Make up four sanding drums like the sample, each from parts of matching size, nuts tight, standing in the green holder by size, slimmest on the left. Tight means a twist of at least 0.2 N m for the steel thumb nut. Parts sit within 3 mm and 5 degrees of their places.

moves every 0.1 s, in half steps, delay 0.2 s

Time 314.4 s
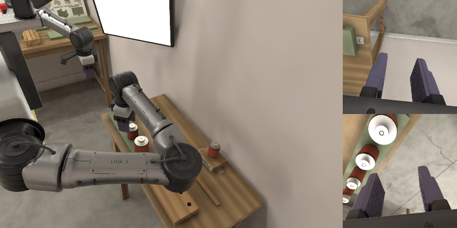C543 R467667407500600500478500402049e512636340 L412671490500600500453500588035e338612524

done
